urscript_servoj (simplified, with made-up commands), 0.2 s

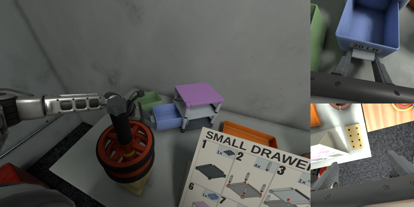R joints 26 113 -14 99 113 -100 3, 300 -501 319, 0 0 -100, 0 -100 0, 110. L joints 51 66 -74 103 -88 33 -30, 479 218 41, 42 -57 -71, -80 -60 0, 45. Torso joints 364. Base. Head 24 40. Camera 118 35 487, 70 31 -64, 41 -91 0
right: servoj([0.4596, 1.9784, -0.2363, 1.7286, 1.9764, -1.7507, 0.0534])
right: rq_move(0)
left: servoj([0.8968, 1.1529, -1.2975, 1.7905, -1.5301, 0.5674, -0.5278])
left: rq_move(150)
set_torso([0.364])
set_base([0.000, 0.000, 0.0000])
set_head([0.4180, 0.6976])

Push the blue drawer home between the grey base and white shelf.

left: servoj([0.9375, 1.0361, -1.3049, 1.7315, -1.6202, 0.5937, -0.4264])
left: rq_move(173)
set_base([0.000, 0.000, 0.0001])
